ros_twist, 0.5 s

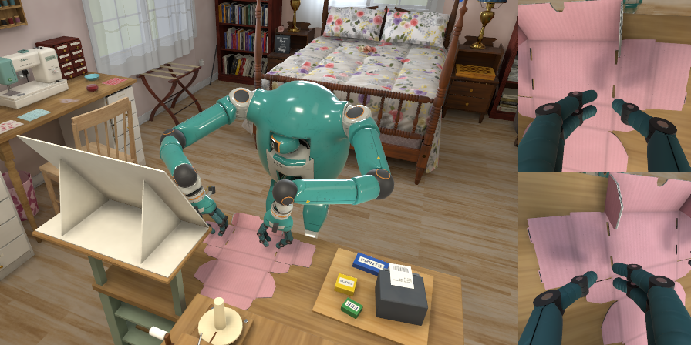R 543 -114 55, -16 32 -93, 0 95 32, 20, tips 0 -19 146, 12 18 146, -12 19 147. L 529 85 60, -14 -18 -97, -8 98 -17, 20, tips 0 19 145, 12 -18 147, -12 -18 147. Base. Camera 1393 394 884, -79 -33 -52, -39 92 1

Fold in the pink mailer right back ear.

right_twist: {linear: {x: 0.078, y: -0.058, z: 0.010}, angular: {x: 0.22, y: -0.27, z: -0.03}}
right_gripper: {position: 0.020}
right_thumb: {thumb_x: 0.000, thumb_y: 0.000, thumb_z: 0.000}
right_index: {index_x: 0.000, index_y: 0.000, index_z: 0.000}
right_middle: {middle_x: 0.000, middle_y: 0.000, middle_z: 0.000}
left_twist: {linear: {x: 0.077, y: -0.026, z: 0.008}, angular: {x: 0.07, y: -0.26, z: -0.01}}
left_gripper: {position: 0.020}
left_thumb: {thumb_x: 0.000, thumb_y: 0.000, thumb_z: 0.000}
left_index: {index_x: 0.000, index_y: 0.000, index_z: 0.000}
left_middle: {middle_x: 0.000, middle_y: 0.000, middle_z: 0.000}
cmd_vel: {linear: {x: 0.000, y: 0.000}, angular: {z: 0.000}}
